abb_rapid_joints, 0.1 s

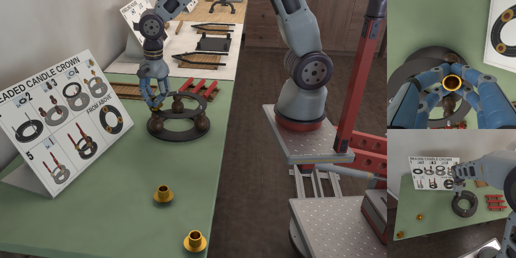R joints 0 22 113 -1 44 26, 795 -1 125, 2 -1 -100, 90 -43 2, 0, tips 19 -7 146, 18 6 147, -18 10 147, -18 -6 146. Torso joints 355. Base. Camera 723 1045 644, -4 -85 -52, -100 5 0
MoveAbsJ [-0.1,21.9,113.2,-0.6,43.8,25.8], vmax, fine, tool0;
g_MoveTo 0.0;
Set_thumb [18.8,-7.5,146.1];
Set_index [18.4,6.0,146.6];
Set_middle [-18.4,9.5,146.6];
Set_ring [-18.4,-6.2,146.4];
Set_torso [355.0];
Set_base [0.0,0.0,0.0];

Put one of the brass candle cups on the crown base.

MoveAbsJ [-0.1,22.1,112.9,-0.9,44.4,55.9], vmax, fine, tool0;
Set_thumb [18.3,-4.1,145.0];
Set_index [18.4,-0.5,143.8];
Set_middle [-18.4,3.4,143.4];
Set_ring [-18.4,0.0,143.1];
Set_base [0.0,0.2,0.0];
